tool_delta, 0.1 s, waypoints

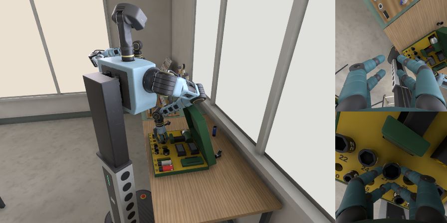R -51 764 1058, 6 100 4, 65 -1 -76, 31, tips 19 -22 131, 19 25 131, -19 5 126, -19 -5 126. L -211 375 1321, 0 100 0, 90 0 -43, 24, tips 19 20 131, 19 -20 131, -19 -20 131, -19 20 131. Base. Camera 812, 0 45 89, 100 1 0

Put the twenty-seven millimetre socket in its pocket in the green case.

R500501501500500500485t500507498i500489496m500496497r500506497 L500501500500500501501i500500500m500500500r500501500 B500500501
